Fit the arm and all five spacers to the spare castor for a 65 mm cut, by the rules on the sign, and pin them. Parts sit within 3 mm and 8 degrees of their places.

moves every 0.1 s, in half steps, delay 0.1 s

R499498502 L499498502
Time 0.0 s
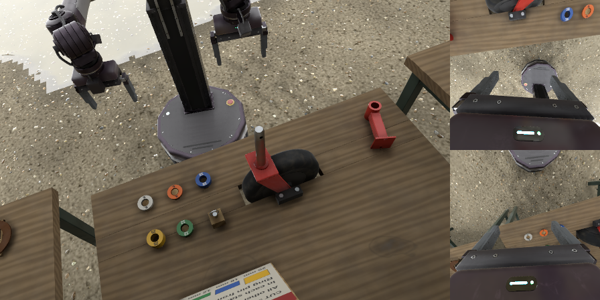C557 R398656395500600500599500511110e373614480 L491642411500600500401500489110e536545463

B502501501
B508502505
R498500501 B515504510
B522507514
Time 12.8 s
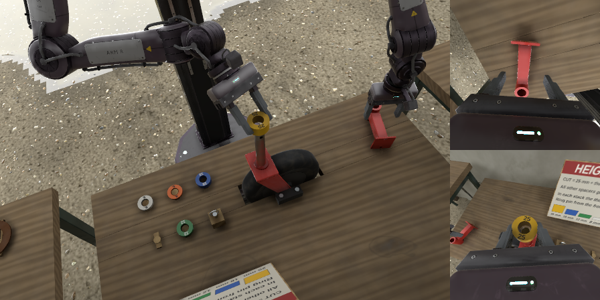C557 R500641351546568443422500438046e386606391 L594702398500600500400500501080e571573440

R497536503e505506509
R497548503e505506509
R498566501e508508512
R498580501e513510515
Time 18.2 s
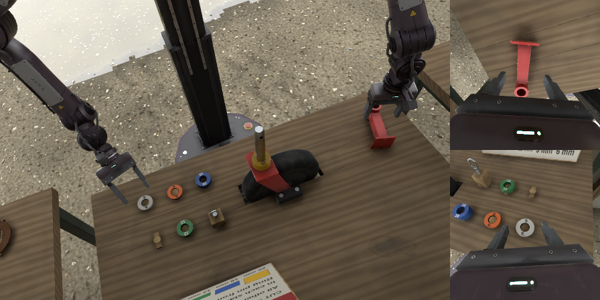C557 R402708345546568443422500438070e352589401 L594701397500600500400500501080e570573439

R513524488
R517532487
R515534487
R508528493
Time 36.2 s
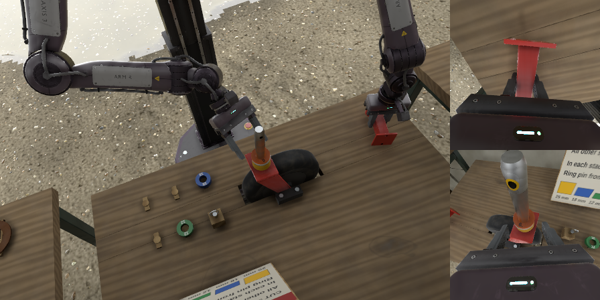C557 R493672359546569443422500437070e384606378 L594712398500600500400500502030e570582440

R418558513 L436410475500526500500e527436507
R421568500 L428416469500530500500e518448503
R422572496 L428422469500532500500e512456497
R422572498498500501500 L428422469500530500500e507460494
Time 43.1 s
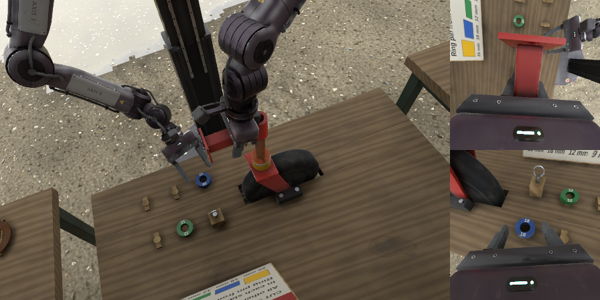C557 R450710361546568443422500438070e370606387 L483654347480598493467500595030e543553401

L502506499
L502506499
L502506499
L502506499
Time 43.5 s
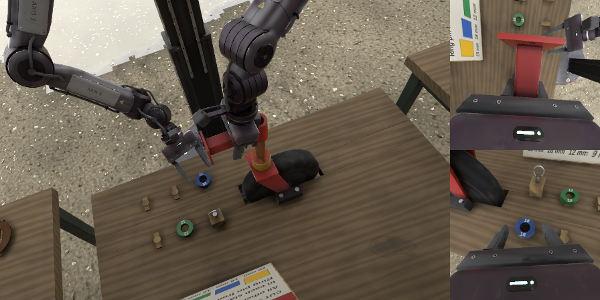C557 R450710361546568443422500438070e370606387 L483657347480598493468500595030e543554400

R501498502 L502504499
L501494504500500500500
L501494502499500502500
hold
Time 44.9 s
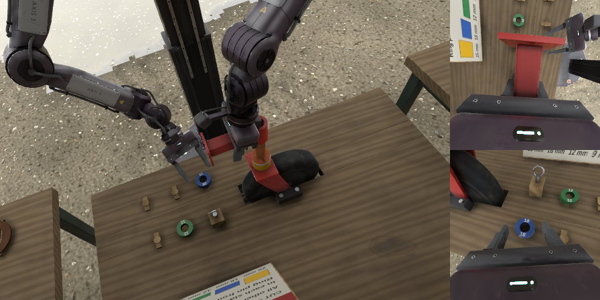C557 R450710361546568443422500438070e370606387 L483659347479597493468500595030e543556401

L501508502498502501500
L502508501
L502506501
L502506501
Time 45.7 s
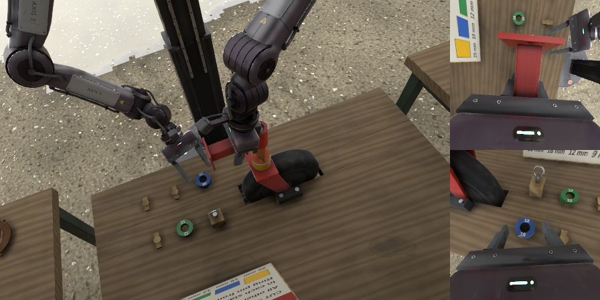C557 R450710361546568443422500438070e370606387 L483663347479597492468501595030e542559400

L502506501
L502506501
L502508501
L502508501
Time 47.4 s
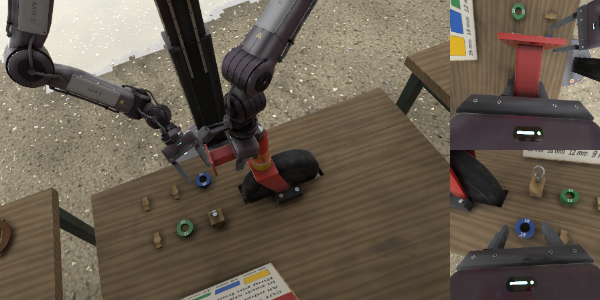C557 R450710361546568443422500438070e370606387 L484670347484598493467501595030e538562399

L514496504507502475500
L514494504508502477500
L514494504508502479500
L509496502505502488500
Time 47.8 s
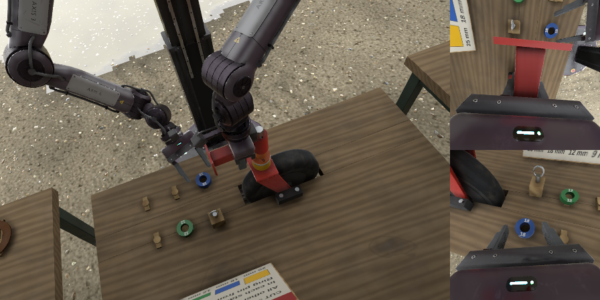C557 R450710361546568443422500438070e370606387 L486670348499600499468501595030e529561396

L502498501499502498500
L502504499499502502500
L502508501e493500498
L502508501
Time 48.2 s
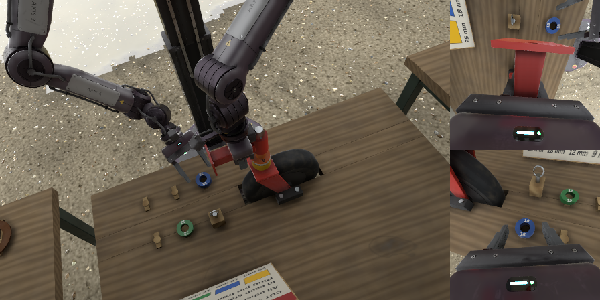C557 R450710361546568443422500438070e370606387 L486671348503600500468501595030e526562395

L502508501
L502508501
L502508501
L502508501
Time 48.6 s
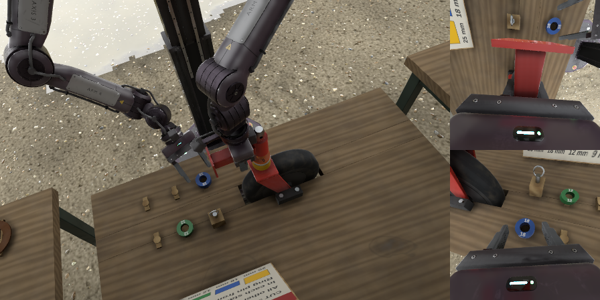C557 R450710361546568443422500438070e370605387 L486673348502600500467501595030e525562395

L502510501
L502510501
L502510501
L502510501
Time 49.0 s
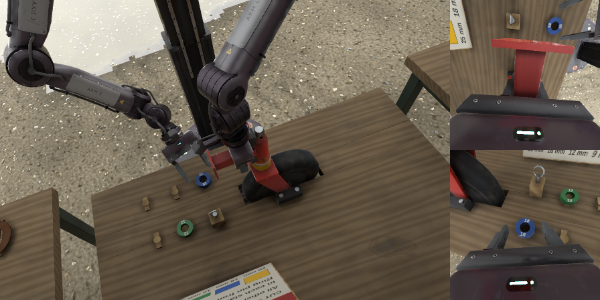C557 R450710361546568443422500438070e370605387 L486676348502600500468501595030e524565395

L502508501
L502508501
L502508501
hold
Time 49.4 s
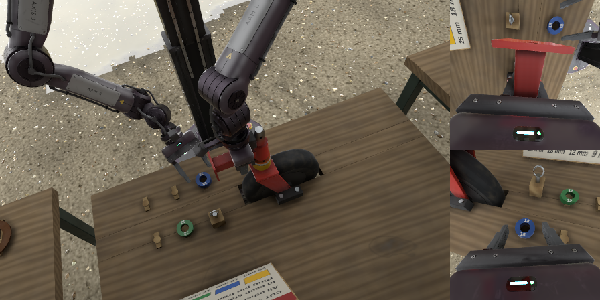C557 R450710361546568443422500438070e370605387 L486678348502600500467501595030e524566395

hold
hold
L501494504500500500500
hold
hold
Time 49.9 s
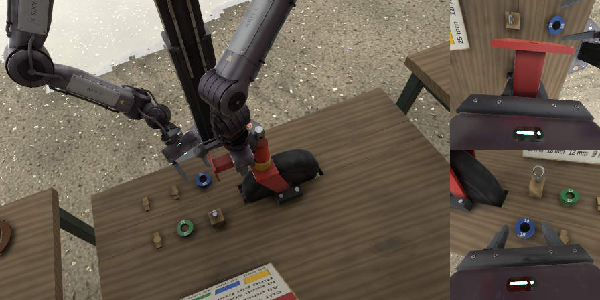C557 R450710361546568443422500438070e370605387 L486679348502600500467501594030e523566395

hold
R509518495 L501498504500500500540
R517536487 L501498502500500500540
R516536489 L501498504500500500540
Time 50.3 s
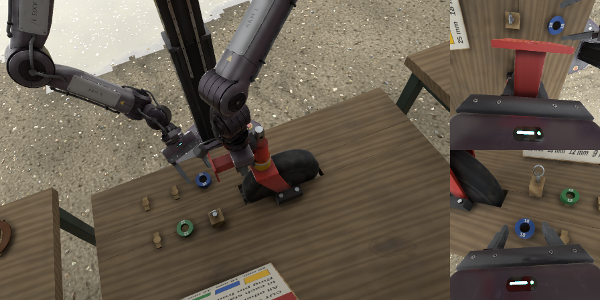C557 R451711360546568443422500438070e371606387 L486679348502600500467501594030e523567395

R507528496500500500470 L501498504500502500540
R502518499 L501500504500502500532
R501510502
hold
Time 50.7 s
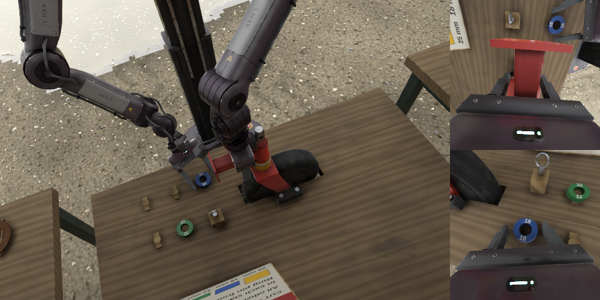C557 R453718358546568443422500438070e377610389 L486679348503600500468501595070e523567395

R501500502
L501498504
hold
hold
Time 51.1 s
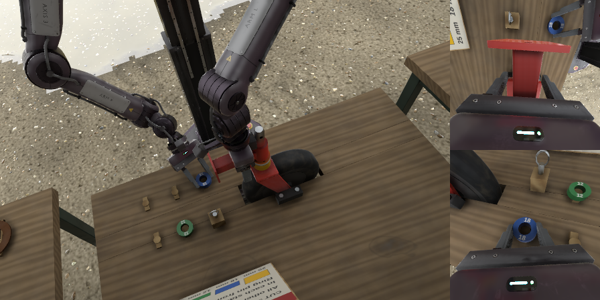C557 R453719359546568443422500438046e377610389 L486679348502600500468501595072e523567395

R501498502500500500493
R501498502500500500504
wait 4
L501498504
hold
R501498504 L501498504
hold
hold
R501470502 L501474502
R502442501 L502448501
R507426504 L503430503
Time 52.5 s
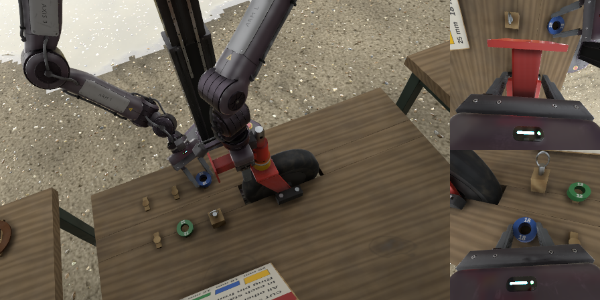C557 R453716359546568443422500438046e375609389 L486677348502600500468501595072e524565395

R515418508 L502424506500500500528
R526408509 L508420506
R535402513 L515422510499500502500e536450508
R541400513 L537428520498500509500e565450523
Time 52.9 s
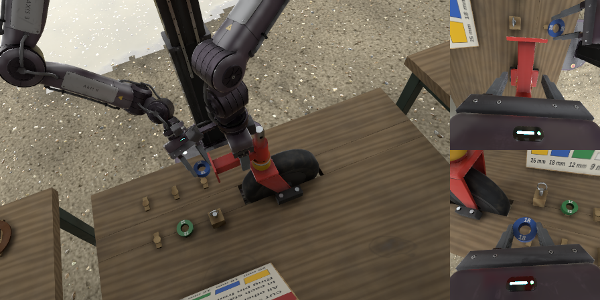C557 R457696360546568443422500438046e366600384 L487659348502600499468501595079e533552396

R543400512 L557438531498500513500e591460540
R547400511 L569444536494500516500e600468556
R546400509 L570448540495500518500e596470566
R545400506 L569446538495500518500e591474576
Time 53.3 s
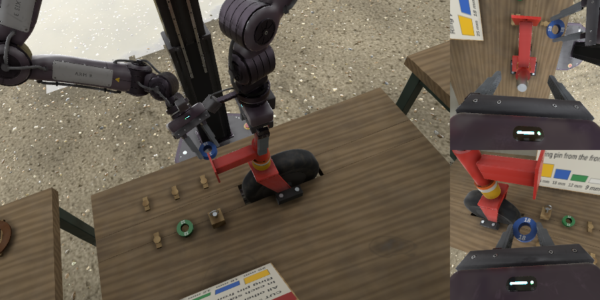C557 R466674362546568443422500437046e365596380 L500645355492600496468501595100e555544408

R545402504 L569448538494500516500
R548404499 L569448538496500516500
R550404494 L569446536496500516500
R554410486 L569450536494500516500
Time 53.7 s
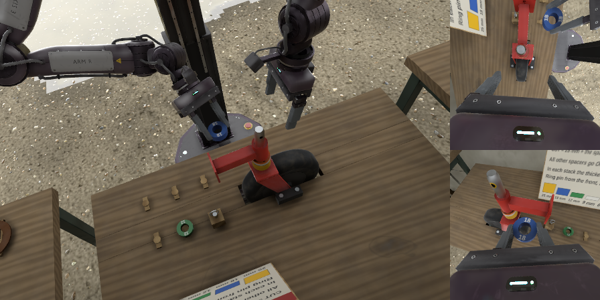C557 R477652362546568443422500438046e369595376 L515634362480598492468501595100e572540428

R561416480 L567450537494500516500
R571434473 L555458532498500513500
R574460468 L540468522498500509500e515492546
R564494469 L520484511499500504500e506492521
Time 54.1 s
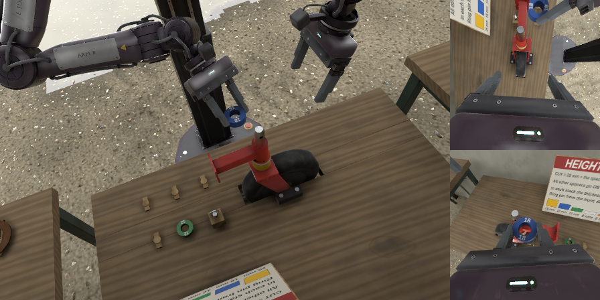C557 R489637357546568443422500438046e375601378 L528625369470595489468501595100e579539442

R549514475
R526514488
L494498502
hold
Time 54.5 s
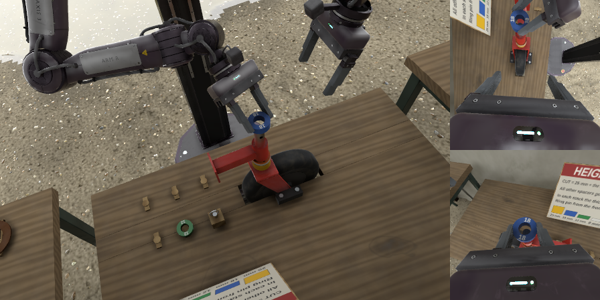C557 R501638351545568443422500438046e385607380 L531623370467594489468500595100e579538445

hold
hold
R498500501
L498500499
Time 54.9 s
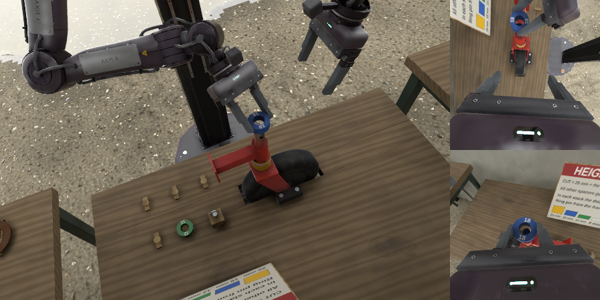C557 R500638352546568443422500438046e385607380 L530623370468594489468500595100e579538446

L495500497
hold
hold
hold
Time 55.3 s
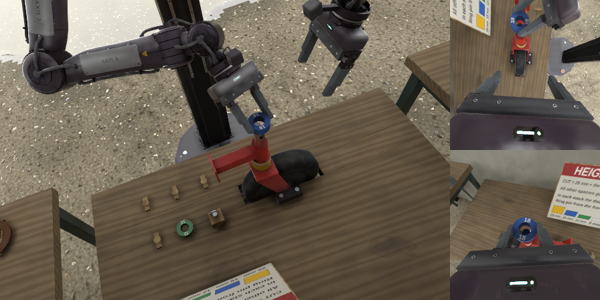C557 R500638352546568443422500438046e385607380 L530623369468594489468500595100e579538445

R497510503
R496520501
R496526499
R496532501
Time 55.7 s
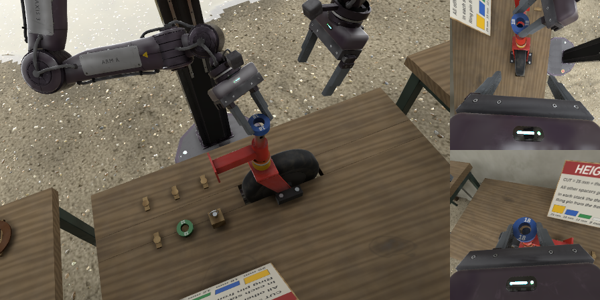C557 R500640352546568443422500437046e385607379 L530623370468594489468500595100e579538445

R497544503
R497554503
R497546503
R499530502500500500524
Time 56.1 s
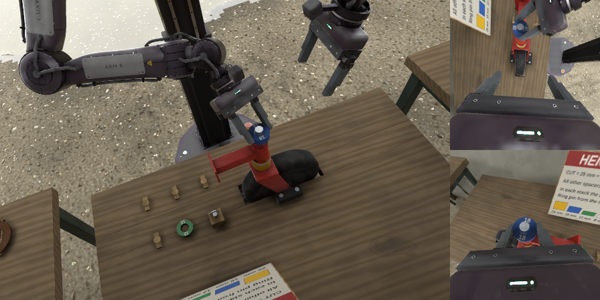C557 R500650351546568443422500438046e385606378 L530623370468594489468500595100e579538445

R499516502
R497510503
hold
hold
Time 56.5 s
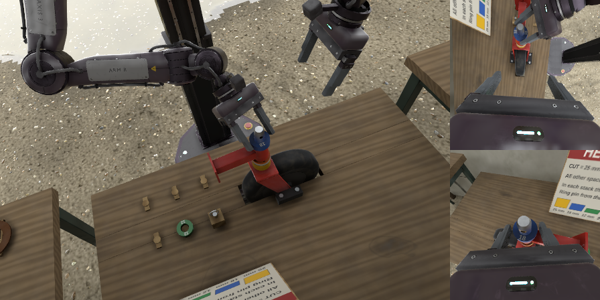C557 R500655352546568443422500438066e386606378 L530623370468594489468500595100e579538445

R498498501
hold
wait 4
R494500502
hold
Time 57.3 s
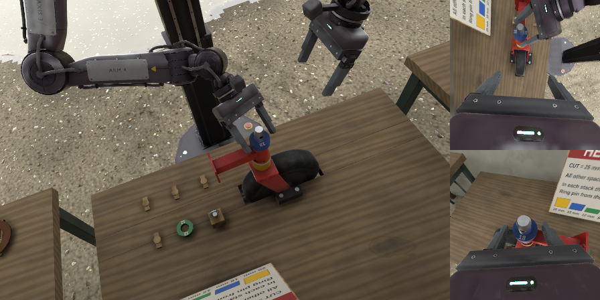C557 R500655352546568443422500438070e386606378 L530623370468594489468500595100e579538445

hold
hold
R480496525e488500503
R462494547
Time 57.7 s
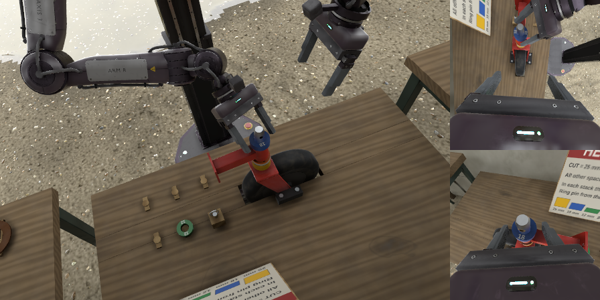C557 R499655352546568443422500438070e385606378 L530623370468594489468500595100e579538445

R446498557
R435504556
R422526539
R415548516
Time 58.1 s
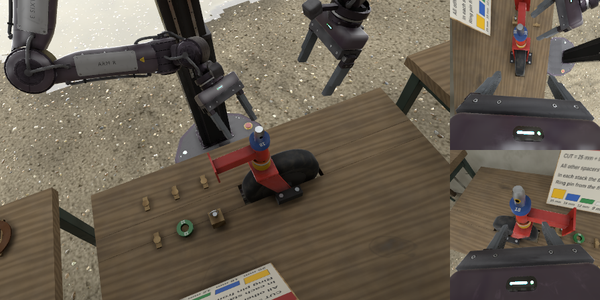C557 R487656364546568443422500437070e380601375 L530623370468594489468500595100e579539445

R416562497
R420564482
R426564467
R431564458
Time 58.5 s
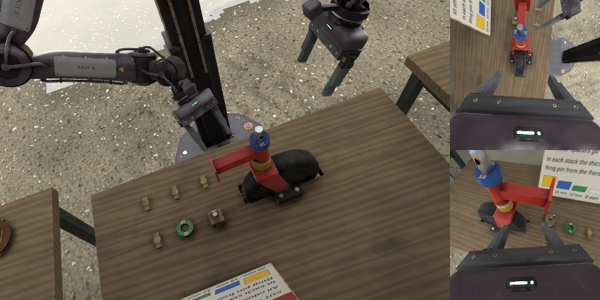C557 R469669362546568443422500438070e368596378 L530623370468594489468500595100e579539445

R439564447
R445564441
R448562436
R451560433
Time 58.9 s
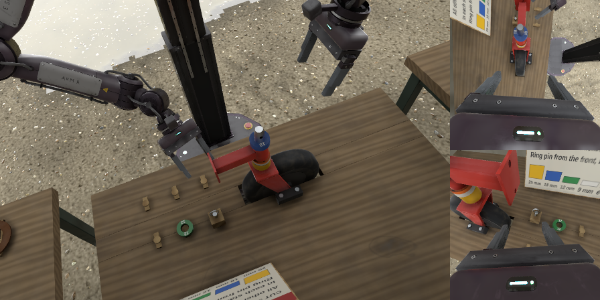C557 R456684349546568443422500438070e361592380 L530623369468594489468500595100e579539445

R451560431
R451560433
R451560433
R452558437
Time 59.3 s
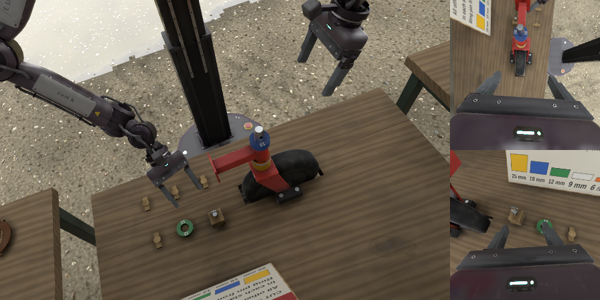C557 R445698334546568443422500438070e362593379 L530623369468594489468500595100e579539445

R458548450
R468534463
R482518482
hold
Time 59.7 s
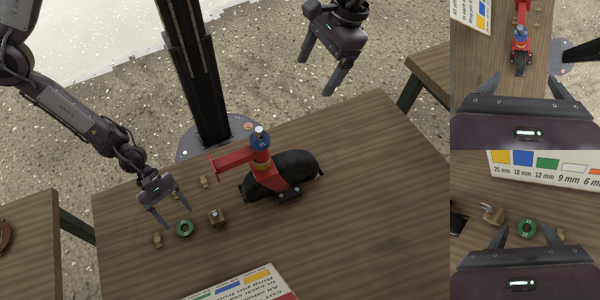C557 R437708323546568443422500438070e366596379 L530623369468594489468500595100e579539445

hold
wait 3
R500498500
R502498499
hold
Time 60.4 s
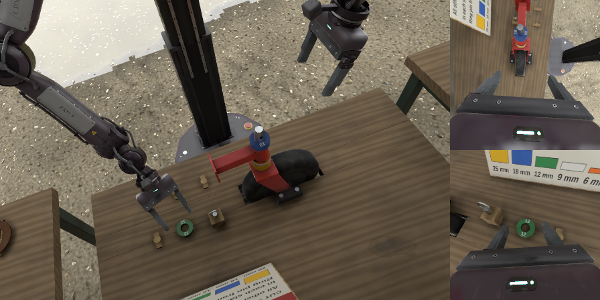C557 R437708323546568443422500438070e367597379 L530623369468594489468500595100e579539445

hold
hold
R505512494
R511526488
